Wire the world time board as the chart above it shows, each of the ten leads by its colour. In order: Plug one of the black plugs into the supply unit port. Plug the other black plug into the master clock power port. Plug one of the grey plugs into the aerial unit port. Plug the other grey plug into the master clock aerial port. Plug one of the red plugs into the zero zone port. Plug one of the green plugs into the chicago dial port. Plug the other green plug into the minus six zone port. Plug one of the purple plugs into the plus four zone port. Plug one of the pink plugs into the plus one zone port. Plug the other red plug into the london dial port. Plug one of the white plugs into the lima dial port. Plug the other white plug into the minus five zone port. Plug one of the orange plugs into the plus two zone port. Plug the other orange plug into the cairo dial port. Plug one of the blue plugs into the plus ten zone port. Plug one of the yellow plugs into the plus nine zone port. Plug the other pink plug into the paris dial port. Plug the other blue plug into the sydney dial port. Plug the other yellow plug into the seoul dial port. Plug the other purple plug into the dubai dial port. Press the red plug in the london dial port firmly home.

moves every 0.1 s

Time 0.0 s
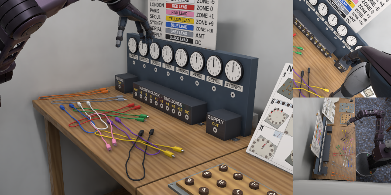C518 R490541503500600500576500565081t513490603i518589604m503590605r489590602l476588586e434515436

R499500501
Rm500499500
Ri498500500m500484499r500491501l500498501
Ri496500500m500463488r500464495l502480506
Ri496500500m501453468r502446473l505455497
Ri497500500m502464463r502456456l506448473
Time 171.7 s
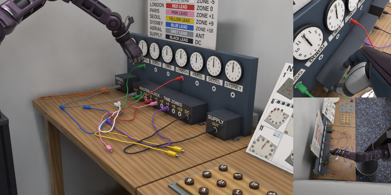C518 R492578618510574566566545439016t512519605i513560605m506536562r492534555l482532550e414503589

hold
R500500498499500499500
R504503490497501498500
R510507477494501495500e508503496
R516512464489501490500e512503492
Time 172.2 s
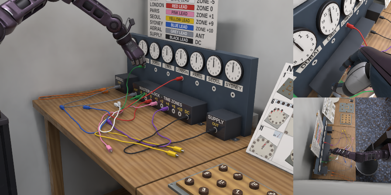C518 R495580614513577563567540437016t512519605i513560605m506536562r492534555l482532550e415503589

R519516454485499487500e515505490
R519519448483496485500e517508489
R515522449482491484500
R509526457484485484500e521513488
R500529469487479485500e521515488
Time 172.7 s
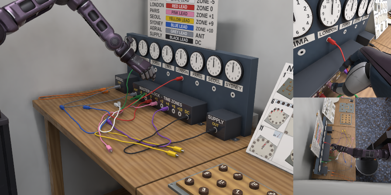C518 R504592588529586542582500443016t512519605i513560605m506536562r492534556l482532550e424506582

R488532485492474489500e520517488
R475534498497471493500e517518490
R462534509502469497500
R453531516507469501500
R449525519511472504500
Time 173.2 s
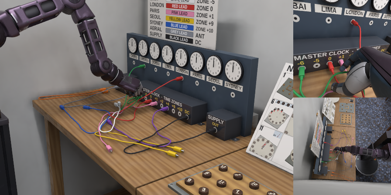C518 R487609590511583554599493491016t512519605i512560605m506536562r492534556l482532550e433515577

R451518518512477506500
R458511514510482506500
R471505509507488505500e505507496
R485501505504494503500
R494500502
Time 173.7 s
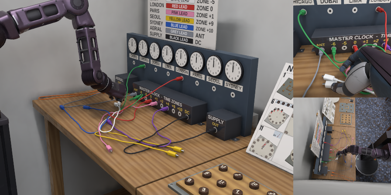C518 R471613596491576565599500514016t512519605i513560605m506536562r492534556l482532550e436519576

hold
hold
hold
R505501509500499499500t501504499i501497499
R510503518t501510498i501491498m500500499r500500498l500501499
R511507520500498500500t500505499i500496499m499500500r500499500l500501500
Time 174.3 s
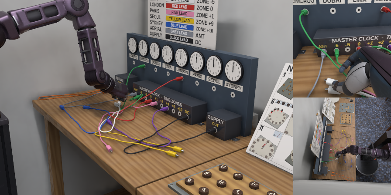C518 R474614601490576565599500515008t513525604i513555604m506536561r492534555l482533550e436521576

R508510515500498500500t501510498i501491498m500500498r500500498l500501499
R504511508t499495501i499504501m500500501r500500501l500500501
R500511503r500500501
R499507501
R498503500t500497501
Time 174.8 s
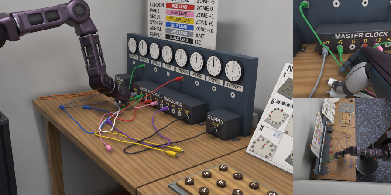C518 R476619604489576565599500517012t512522604i513557605m506536562r492534556l482533550e436526577

R493502499t500498500
R489504498
R492506497
R498506498
R500504499
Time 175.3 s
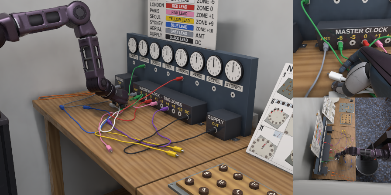C518 R473622603489576565599500517013t513521604i513558605m506536562r492534556l482533550e436528578

hold
hold
hold
Ri500500501
hold
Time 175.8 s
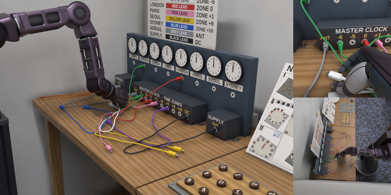C518 R473622603489576565599500517013t513521604i513558606m506536562r492534556l482533550e436528578

Rt499504500i500495500
Ri500493500
R499500501t500504500
Rt500504500i501494500
R499500502i501493500
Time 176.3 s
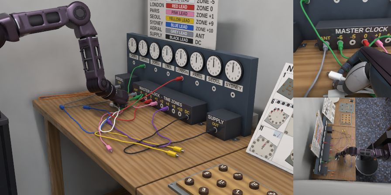C518 R474622603489576565599500517005t513526604i513550606m506536562r492534556l482533550e436528578

Rt500504500i501493500
Rt500502500i501496499
Rt500509498i501490496m500500499r500500499l500500499
Rt501515496i503484494m500500497r500500497l501500498
Rt501516495i503485494
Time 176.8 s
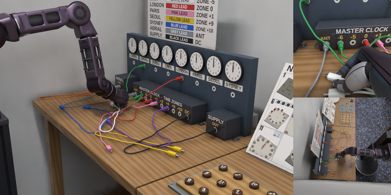C518 R474622603489576565599500517003t513525605i515545606m506536560r492534554l482533549e436528578

R499493496500503500500t501519494i503483493m500500497l501500498
R500480487500509501500t501520494i501483492m500500497r500500498l501500498
R502465482500516503500t503514496i500487494r500500498
R502454481501523505500t504510498i502491497m500500497r500500498l500500498
R505450483501527505500t504511497i502489496r500500498l500500498e486447485
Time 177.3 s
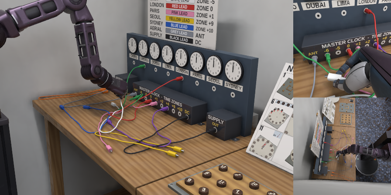C518 R475607596503575566599505491003t512526605i515547606m506536556r492534551l483533546e434515575

R511451483502528506500t503513496i501487495m500500497r500500498
R521457485502528506500t503514496i502484494r500500498l500500498
R534466487503529506500t502516495i502483493m500501498r500501498
R544477493503529505500t502517494i502481492
R549486500503529504500t503518494m500501499l500501499
